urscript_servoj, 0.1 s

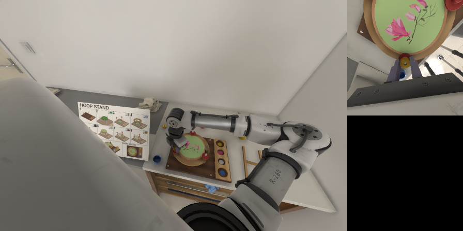R joints 22 99 -95 131 93 -81 124, 508 246 102, 1 0 -100, -27 -96 0, 25. Torso joints 650. Base. Camera 236 51 648, 58 45 -68, 61 -79 0
servoj([0.3874, 1.7266, -1.6603, 2.2856, 1.6223, -1.4055, 2.1569])
rq_move(197)
set_torso([0.650])
set_base([0.000, 0.000, 0.0000])

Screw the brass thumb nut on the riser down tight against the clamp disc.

servoj([0.3904, 1.7262, -1.6601, 2.2860, 1.6221, -1.4059, 2.1625])
rq_move(162)
set_base([0.000, 0.000, 0.0001])
